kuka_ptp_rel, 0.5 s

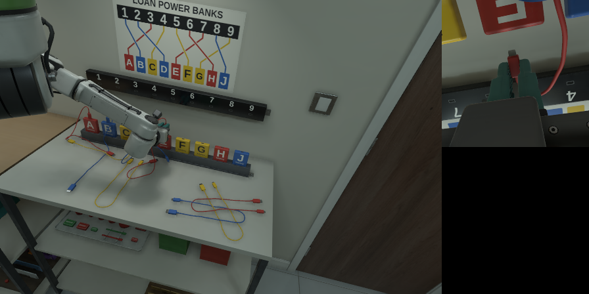R joints -44 77 127 122 19 -84 69, 846 -38 1019, 97 2 -25, -2 100 1, 12. Torso joints 581. Base. Camera 53 -379 1549, 81 10 -58, 21 -97 13

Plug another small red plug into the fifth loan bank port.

PTP_REL {A1 -0.10, A2 0.01, A3 0.14, A4 -0.25, A5 0.12, A6 0.29, A7 -0.19}
GRIP(0.0)
